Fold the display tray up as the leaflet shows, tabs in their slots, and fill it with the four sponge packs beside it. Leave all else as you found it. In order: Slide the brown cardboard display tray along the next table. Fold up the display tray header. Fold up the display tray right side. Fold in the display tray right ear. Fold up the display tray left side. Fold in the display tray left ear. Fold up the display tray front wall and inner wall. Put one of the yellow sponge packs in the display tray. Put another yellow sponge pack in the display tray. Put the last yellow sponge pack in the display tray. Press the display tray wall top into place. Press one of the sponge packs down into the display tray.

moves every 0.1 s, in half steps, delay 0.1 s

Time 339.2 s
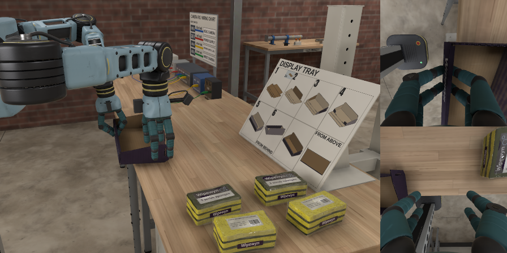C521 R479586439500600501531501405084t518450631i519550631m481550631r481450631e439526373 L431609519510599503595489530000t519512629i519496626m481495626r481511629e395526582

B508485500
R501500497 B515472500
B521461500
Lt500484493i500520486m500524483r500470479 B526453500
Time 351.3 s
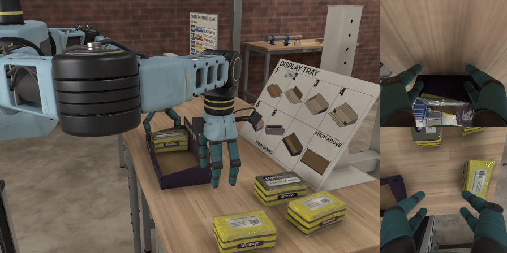C521 R515586405500600501524501403067t518458631i519541631m481541631r481459631e472525341 L474609516512589456597500526080t518548631i519452631m481452631r481548631e400535566

R559508394
R539506425
R520502460
hold
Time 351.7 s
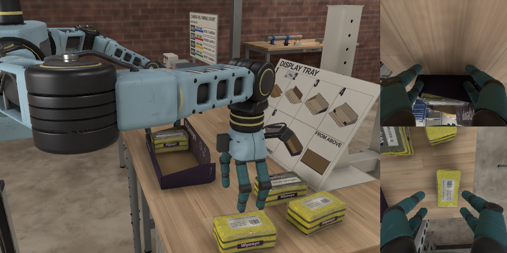C521 R524587389500600501524501403067t518458631i519541631m481541631r481459631e467527336 L474609516512589456597500526080t518548631i519452631m481452631r481548631e400535566

hold
hold
hold
hold
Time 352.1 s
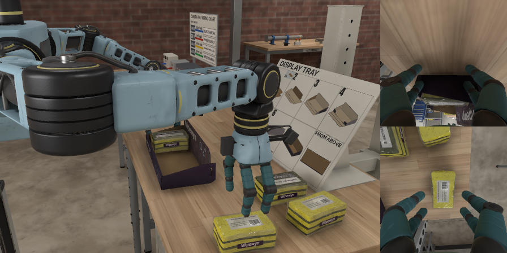C521 R526588386500600500524500403067t518458631i519541631m481541631r481459631e467528336 L474609516512589456597500526080t518548631i519452631m481452631r481548631e400535566

R496500502
hold
hold
R496498502
R498498501
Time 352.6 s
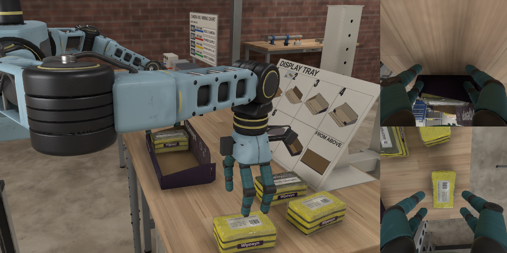C521 R526588386501600500524500403067t518458631i519541631m481541631r481459631e467528336 L475609516512589456597500526080t518548631i519452631m481452631r481548631e400535566

hold
hold
R497528499500502500500t500492501i500509500m500509500r500491500
R497556499500504500500
R496572500500506500500t500493500
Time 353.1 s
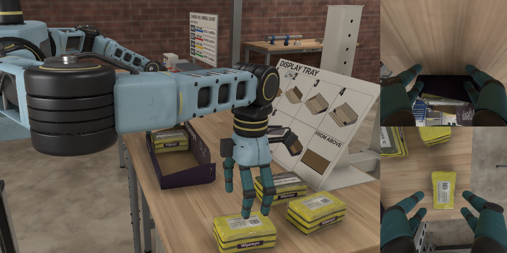C521 R526590386500600500524500403074t518454631i519545632m481545632r481455632e467528336 L474609516512589456597500526080t518548631i519452631m481452631r481548631e400535566

R496568500
R495560498
R495550498e507506505
R496532500e506502506
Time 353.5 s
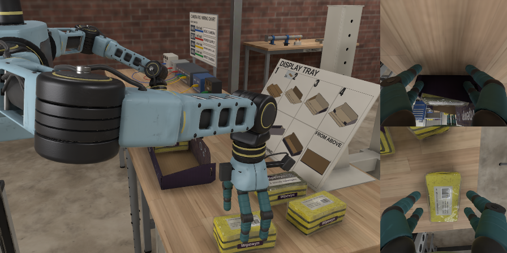C521 R526601386500600500521500402084t518450631i519550632m481549631r481450631e468531337 L475609516512589456597500526080t518548631i519452631m481452631r481548631e400535566

Re505498504
hold
hold
hold
R500500500t500506500i500495500m500495500r500505500
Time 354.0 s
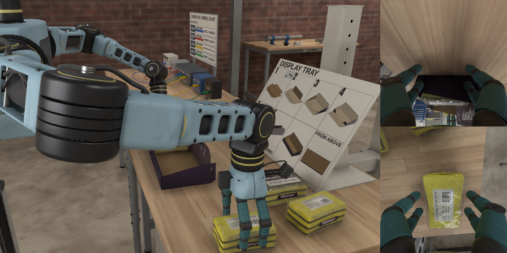C521 R525605386500600500521500402084t518450631i519550632m481550631r481450631e469531337 L474609516512589456597500526080t518548631i519452631m481452631r481548631e400535566

R500502500t500512500i500489500m500489500r500511500
R500502500t500512500m500489500r500511500
Rt500512500i500489500m500489500r500511500
Rt500512500i500489500m500489500r500511500
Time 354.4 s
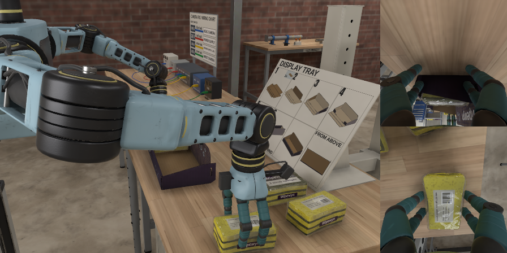C521 R526606386500600500522500402064t518461631i519541632m481541631r481459631e469531338 L475609516512589456597500526080t518548631i519452631m481452631r481548631e400535566

Rt500511500i500489500m500489500r500511500
Rt500505500i500489500m500489500r500511500
R498496501t500505499i500495499m500495499r500505499
R498478501t500501499i500494499m500494499r500506499
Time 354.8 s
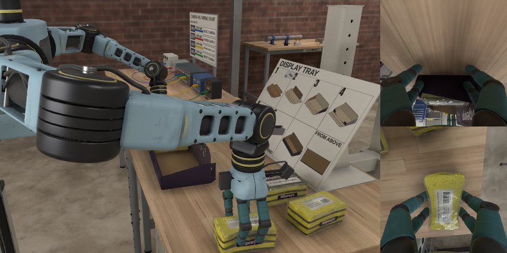C521 R526606386500600500522500402049t518468632i519534632m481533632r481467632e469531338 L474609516512589456597500526080t518548631i519452631m481452631r481548631e400535566

R498454501i500494499
R497424499
R494402506t501500500
R478404523
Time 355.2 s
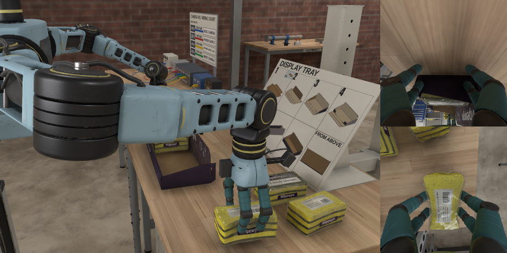C521 R526597386501600500522500402049t518467631i519533632m481533631r481467631e468529337 L475609516511589456597500526080t518548631i519452631m481452631r481548631e400535566

R461420546499498503500m500495500
R441446572i500498500m500498500r500501500
R428464590499496503500t499511498i500483496m500483496r500517496
R418478602500496500500t499522494i500467489m500468489r500533489e526482527
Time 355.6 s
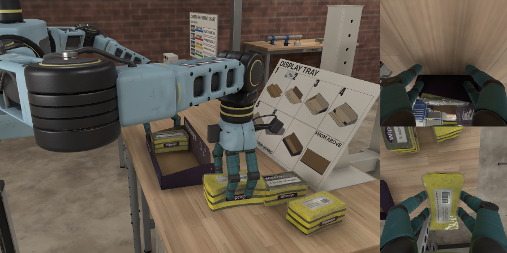C521 R519584395500600500522500403050t519466631i519532632m481532632r481467631e468527337 L474609516512589456597500526080t518548631i519452631m481452631r481548631e400535566

R416482606500496500500t500530490i500457480m500458480r500543480
R414484607501496502500t500525491i500464483m500465483r500536483
R416486606t500516496i500477491m500477491r500524491
R422490609501496502500t500508499i500488497m500488497r500514496
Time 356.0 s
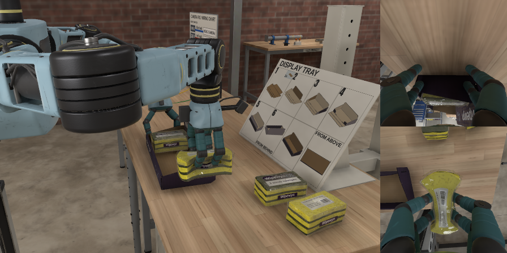C521 R505581413501600499525499403016t519482628i519514627m481514627r481484628e473524342 L474609516512589456597500526080t518548631i519452631m481452631r481548631e400535566

R432494615t500505500i500492499m500492499r500510498e553480583
R442500621t500504500i500494499m500494499r500508499e555482600
R454506626t500503500i500494499m500495499r500506499e552484611
R457510629t500503500i500495499m500496499r500505499e546492621
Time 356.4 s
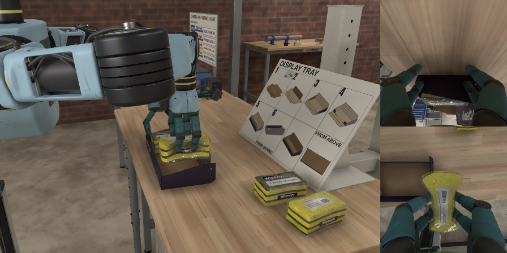C521 R495580430501600499526499403024t518479630i519519631m481519630r481480630e482521355 L474609516512589456597500526080t518548631i519452631m481452631r481548631e400535566

R461510632t500503500i500495499m500496499r500505499e537496625
R462512633t500503500i500496499m500496499r500504499e526498631
R461514636t500503499m500496499
R463518631t500503499i500496499m500496499r500504499
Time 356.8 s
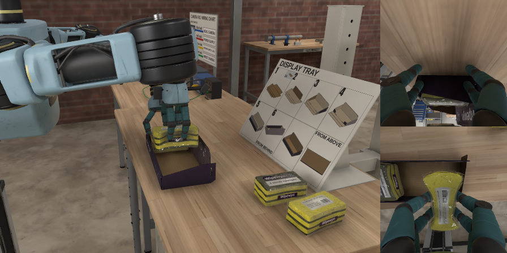C521 R488582456500600499526499403031t518476632i519523632m481523631r481477632e489519377 L474609517512589456597500526080t518548631i519452631m481452631r481548631e400535566

R467522622t500503499m500496499
R474522593m500496499r500504499
R481516562t500503499
R489510531m500496499
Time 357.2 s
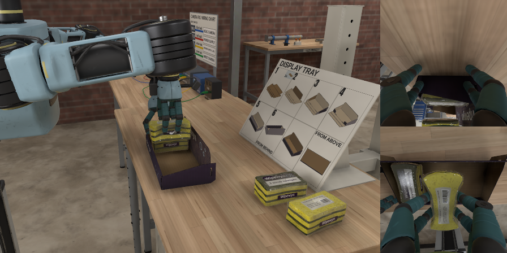C521 R484585474500600498526498403032t518476631i519524632m481524631r481476632e489521399 L474609517512589456597500526080t518548631i519452631m481452631r481548631e400535566

Ri500496498
Rt500503500i500496499r500504499
hold
R499498498502500499500
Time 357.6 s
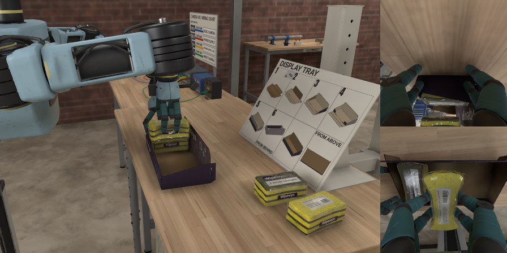C521 R482587478500600500526500403034t518475632i519525632m481524631r481475632e488522402 L474609516512589456597500526080t518548631i519452631m481452631r481548631e400535566

R500504500
R511532503
R520564508
R519576506
R510572506
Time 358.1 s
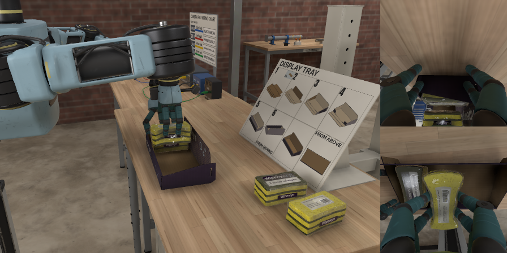C521 R484592479500600500526500403034t518475632i519525632m481524631r481475632e488524403 L474609517512589456597500526080t518548631i519452631m481452631r481548631e400535566

R499554507
R493538513m500496499
R491522518
R492514523
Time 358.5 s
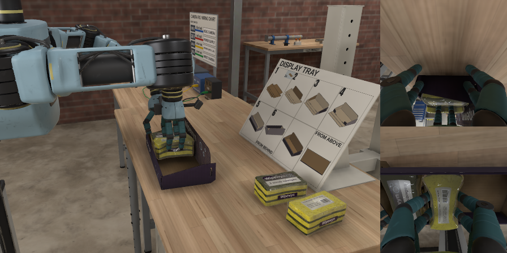C521 R485602481500600500526500403034t518475632i519525632m481524631r481475632e488530406 L474609517512589456597500526080t518548631i519452631m481452631r481548631e400535566

R494512519
R495512512
hold
hold
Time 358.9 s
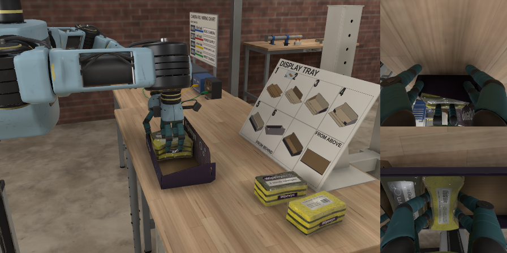C521 R484605485500600500526500403033t518476632i519525632m481524631r481475632e487532410 L474609517512589456597500526080t518548631i519452631m481452631r481548631e400535566

Lr500499500
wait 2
R498496492t500500499i500497499m500498499r500502499
R501488488t500493500i500504500m500505500r500494500 Lm500501500
R501474488t500486500i500513500m500513500r500486500 Lr500499499
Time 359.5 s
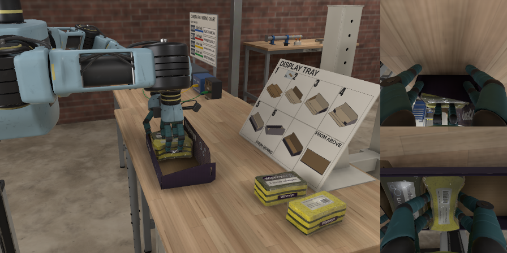C521 R484605485500600500526500403033t518476632i519525632m481525631r481476631e487532410 L474609517512589456597500526080t518548631i519452631m481452631r481548631e400535566

R502456490t500485500i500514499m500515500r500485500
R501432488i500513498m500513499r500488499
R503418480i500507499m500507499r500493499 Lr500501500
R512428451r500497500
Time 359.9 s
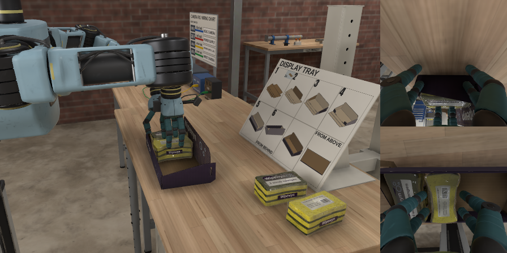C521 R485598483500600500526500403062t518460631i519539631m481539631r481461631e488528408 L474609517512589456597500526080t518548631i519452631m481452631r481547631e400535566

R522450418
R529470392499498498500e513476400
R532482381e507480385
R532488377499498498500i500499500
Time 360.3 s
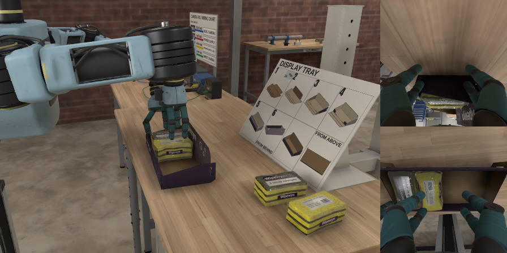C521 R488588472501600501526500404067t518459631i519542631m481541631r481458631e490523395 L474609517512589456597500526080t518548631i519452631m481452631r481548631e400535566

R532490377499498498500
R532490377
R535490378499498498500
R537490383
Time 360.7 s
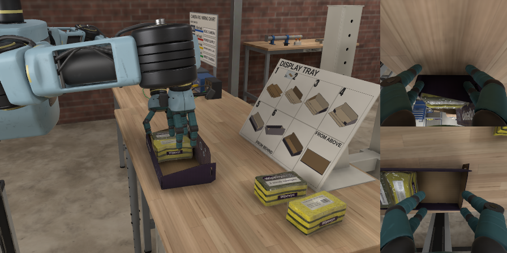C521 R494586451503600502528501404066t518459631i519541631m481542631r481458631e489521374 L474609517512589456597500526080t518548631i519452631m481452631r481548631e400535566

R547492392499498498500
R565498418
R588502444
R606506469498500496500e504502507
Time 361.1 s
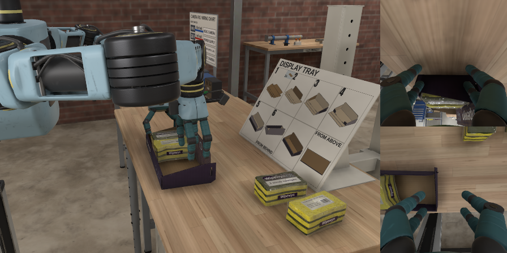C521 R502585433504600502529501404066t518459631i519541631m481542631r481458631e483522357 L474609516512589456597500526080t518548631i519452631m481452631r481548631e400535566

R617506481e511498526
R622508487
R623508489500498496500
R623508489
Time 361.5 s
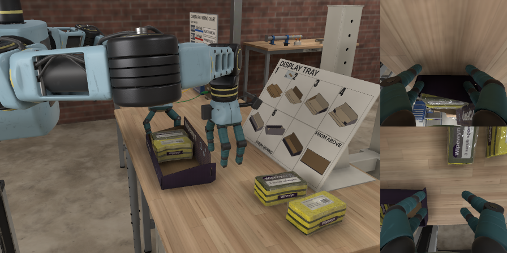C521 R522586429504600502529500404066t518459631i519541631m481542631r481458631e484523360 L475609516512589456597500526080t518548631i519452631m481452631r481548631e400535566

R621508490
R621506490
R617508490502500495500
R580506494
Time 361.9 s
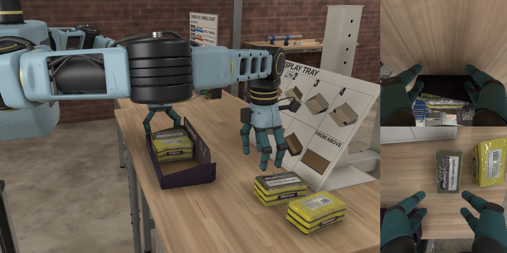C521 R544587427504600502530500405066t518459631i519541631m481542631r481458631e488525371 L474609516512589456597500526080t518548631i519452631m481452631r481548631e400535566

R540502495
hold
R499498498
hold
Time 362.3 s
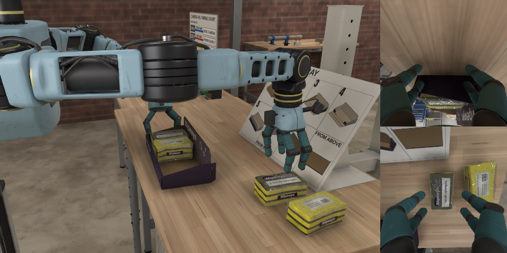C521 R554588426506600502530501405066t518459631i519541631m481542631r481458631e490527378 L475609517512589456597500526080t518548631i519452631m481452631r481548631e400535566

R498504501t500494500i500507500m500506500r500494500
R499528503498502501500t500491500i500509500m500509500r500492500
R498554505498504505500
R496568505498504505500
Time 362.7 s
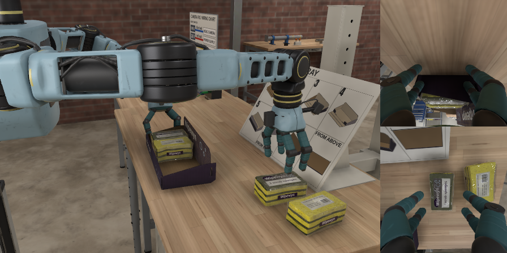C521 R554589426506600502529500404075t518454631i519545631m481546631r481455631e490528378 L474609516512589456597500526080t518548631i519452631m481452631r481548631e400535566

R495568503m500502500
R496560500498500501500
R495550498
R495534498500500500500
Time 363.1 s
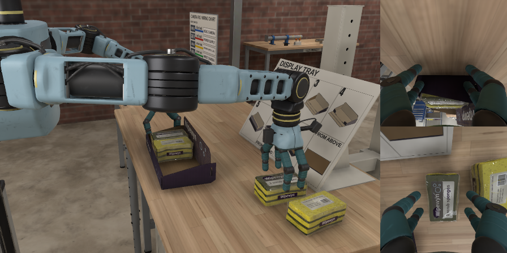C521 R554601427503600501528500404083t518450631i519549631m481550631r481451631e490533382 L475609517512589456597500526080t518548631i519452631m481452631r481548631e400535566

hold
hold
hold
hold
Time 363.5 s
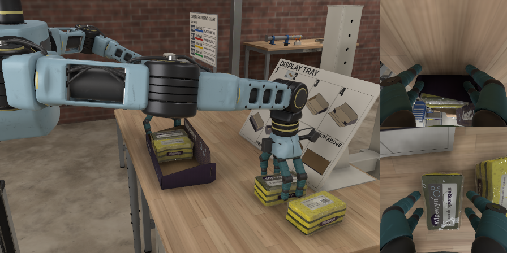C521 R554606427503600501528500404083t518450631i519550631m481550631r481451631e490535383 L474609516512589456597500526080t518548631i519452631m481452631r481548631e400535566

hold
hold
R498498496
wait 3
R499500498t500505500i500494500m500493500r500505500
R500502500t500511500i500488500m500487500r500511500
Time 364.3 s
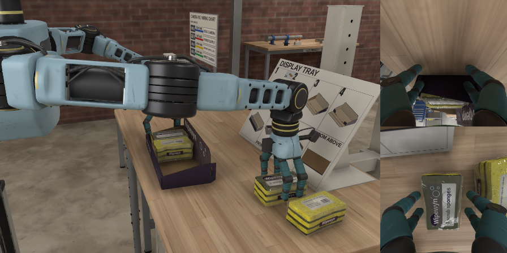C521 R554605427503600501528500404083t518450631i519550631m481550631r481451631e490535383 L474609516512589456597500526080t518548631i519452631m481452631r481548631e400535566

Rt500511500i500488500m500487500r500511500
Rt500511500i500488500m500488500r500511500
Rt500511500i500488500m500488500r500511500
Rt500512500i500488500m500489500r500511500
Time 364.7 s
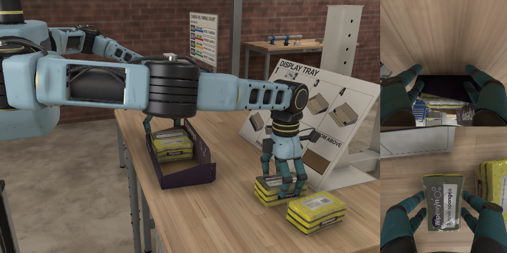C521 R554606427503600501528500404059t518462631i519538631m481537631r481461631e490536384 L474609517512589456597500526080t518548631i519452631m481452631r481548631e400535566

Rt500504499i500493499m500493499r500507499
R499496498t500516496i500475494m500475494r500525494
R499478498t500526491i500461485m500460485r500540485
R497456499t500529489i500458481m500458481r500543481
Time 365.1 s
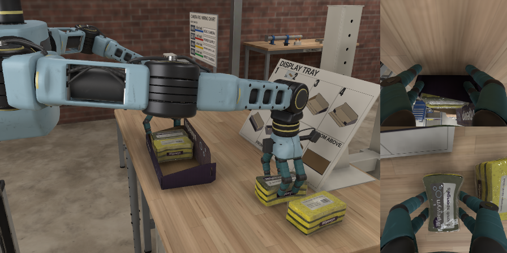C521 R554606427503600501528500404045t518469631i519530631m481531631r481468631e490535384 L474609516512589456597500526080t518548631i519452631m481452631r481548631e400535566

R496426497t500523492i500468485m500467485r500533485
R490408498t500513497i500482493m500480492r500521492
R473406496t500507500i500490498m500489497r500513497
R450420495t500505500i500494499m500492499r500509498
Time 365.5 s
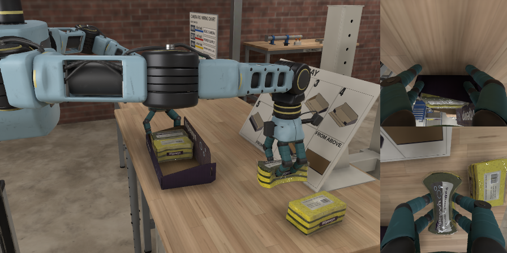C521 R554593427504600501528500404018t518481628i519515628m481516628r481481629e490531381 L474609516512589456597500526080t518548631i519452631m481452631r481548631e400535566

R418444494t500504500i500495499m500494499r500507498e487462432
R393464491t500504500i500496499m500495499r500506499e478466419
R377480490t500503500i500497499m500496499r500505499e477478422
R370486490499502503500t500503499i500497499m500496499r500504499e472486426
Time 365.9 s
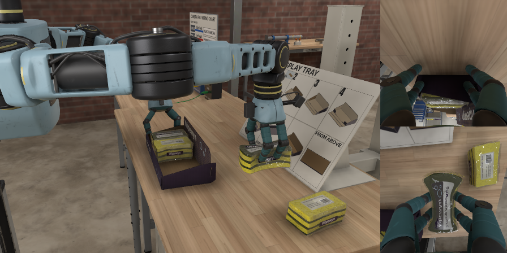C521 R540584426505600501528500404027t518478631i519521631m481522631r481477631e488523370 L474609516511589456597500526080t518548631i519452631m481452631r481548631e400535566

R368488491t501503499i500497499m500496499r500504499
R369488492t501502499i500497499m500496499r500504499
R371488491i500497500m500496499r500504499
R372490493500502504500t500503500r500504499
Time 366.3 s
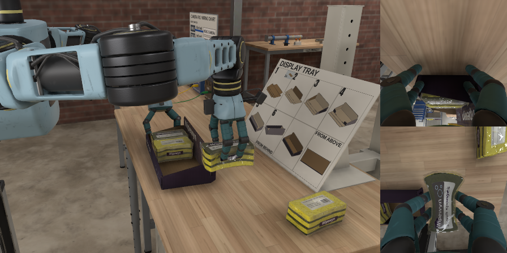C521 R518581425505600501527499404032t519476631i519524631m481524631r481474631e483521357 L474609516511589456597500526080t518548631i519452631m481452631r481548631e400535566

R381492506t500503500m500496499r500504499
R396496526
R417504557i500496499r500504499
R437510586e537488573
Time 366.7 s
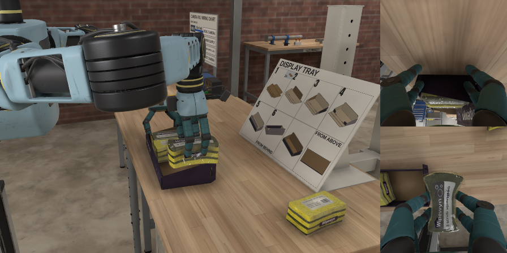C521 R499580427504600501526500403034t519475631i519525632m481525631r481474631e480521351 L474609516512589456597500526080t518548631i519452631m481452631r481548631e400535566

R452516609e543486599
R460518621
R464522621
R469524612
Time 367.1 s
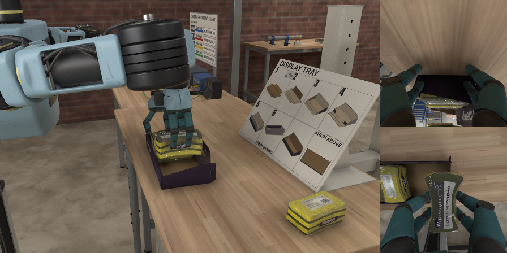C521 R491583446503600500526499403034t519475631i519526632m481525631r481473631e486519367 L475609517511589456597500526080t518548631i519452631m481452631r481548631e400535566

R478522586
R483516559
R491508530
hold
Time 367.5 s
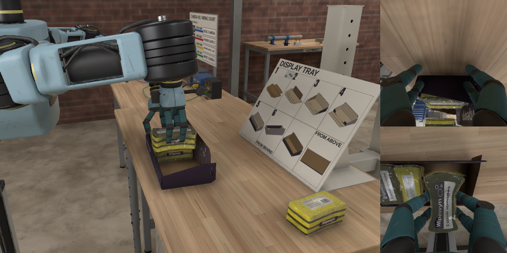C521 R487586461503600500526499403034t519475631i519525632m481525631r481473631e490520384 L474609517512589456597500526080t518548631i519452631m481452631r481548631e400535566

hold
R499500498502500499500
hold
R501506497
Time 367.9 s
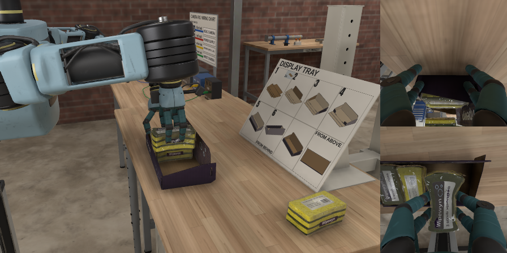C521 R487587461503600501526500403034t519476631i519525632m481525631r481474631e490520385 L474609517512589456597500526080t518548631i519452631m481452631r481548631e400535566

R511534503
R520564508
R518576509
R508570507
